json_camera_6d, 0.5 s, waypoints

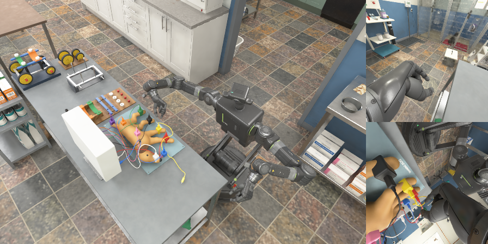R -166 -41 1731, -3 90 -43, 79 28 55, 10, tips 15 29 125, 15 65 126, 7 43 73, -10 41 65, -21 39 60. L 260 395 1338, -71 46 53, -1 -76 65, 10, tips 15 -29 124, 15 -65 126, 6 -44 74, -10 -40 66, -21 -39 59. Base. Camera 1446, 5 -65 -76
{"right": {"position": [-0.166, -0.041, 1.731], "rotation": [-0.618, 0.322, 0.717, 0.786, 0.282, 0.550], "gripper": 0.010, "thumb": [0.015, 0.029, 0.125], "index": [0.015, 0.065, 0.126], "middle": [0.007, 0.043, 0.073], "ring": [-0.010, 0.041, 0.065], "little": [-0.021, 0.039, 0.060]}, "left": {"position": [0.260, 0.395, 1.338], "rotation": [-0.700, -0.462, -0.544, -0.009, -0.757, 0.654], "gripper": 0.010, "thumb": [0.015, -0.029, 0.124], "index": [0.015, -0.065, 0.126], "middle": [0.006, -0.044, 0.074], "ring": [-0.010, -0.040, 0.066], "little": [-0.021, -0.039, 0.059]}, "base": [0.000, 0.000, 0.000]}

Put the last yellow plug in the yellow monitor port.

{"right": {"position": [-0.164, -0.054, 1.715], "rotation": [-0.862, 0.305, 0.405, 0.503, 0.410, 0.761], "gripper": 0.010, "thumb": [0.015, 0.029, 0.125], "index": [0.015, 0.064, 0.125], "middle": [0.006, 0.044, 0.074], "ring": [-0.010, 0.040, 0.066], "little": [-0.021, 0.039, 0.060]}, "left": {"position": [0.260, 0.396, 1.338], "rotation": [-0.701, -0.462, -0.544, -0.008, -0.757, 0.654], "gripper": 0.010, "thumb": [0.015, -0.030, 0.125], "index": [0.016, -0.065, 0.126], "middle": [0.006, -0.043, 0.074], "ring": [-0.010, -0.040, 0.065], "little": [-0.021, -0.039, 0.060]}, "base": [0.000, 0.000, 0.000]}
